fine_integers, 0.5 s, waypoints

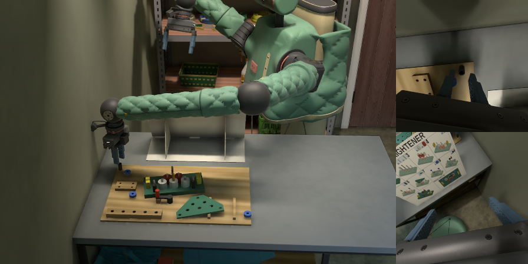R 549 -22 329, 33 27 -90, 64 -77 0, 110. L 924 244 60, -1 0 -100, -75 -66 0, 29. Base. Camera 1323 1781 1140, -36 -77 -53, -90 44 -2
54934,-2204,32909,-27511,-9994,-6291,11000,92403,24366,6035,-28580,13015,96,2909,0,0,0

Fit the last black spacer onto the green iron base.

54941,-2180,32903,-27512,-9994,-6282,11000,92408,24521,3461,-28589,13003,70,2909,4,-1,1
